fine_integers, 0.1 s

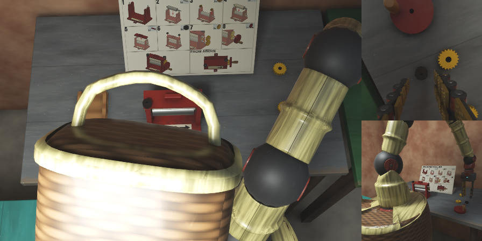R 429 -383 77, -1 0 -100, 53 85 0, 42. Base. Camera -95 162 1414, 37 -10 -92, -25 -97 0
42875,-38349,7738,-8646,-30120,-34,4211,0,0,0

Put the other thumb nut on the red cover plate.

42782,-38302,7046,-8711,-30095,-42,4212,4,1,0
